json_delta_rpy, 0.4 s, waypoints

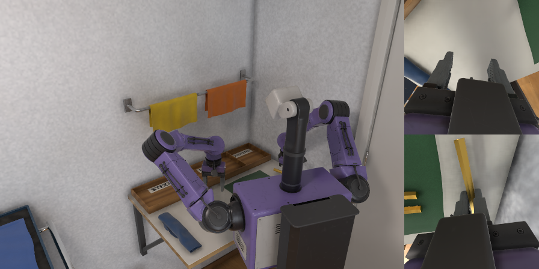R 538 -279 41, 11 -19 -98, 55 -80 22, 13. L 442 140 111, 1 0 -100, -42 -91 -1, 65. Base. Camera -752 485 1001, 87 -22 -45, -26 -97 -3

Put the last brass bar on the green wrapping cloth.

{"right": {"position": {"x": -30.8, "y": 62.7, "z": 9.2}, "rotation": {"roll": 4.9, "pitch": 6.7, "yaw": 28.4}, "grip": 0.03}, "left": {"position": {"x": -0.2, "y": 0.0, "z": 0.1}}, "base": {"forward": 0.2, "left": 0.0, "turn_left": 0.0}}
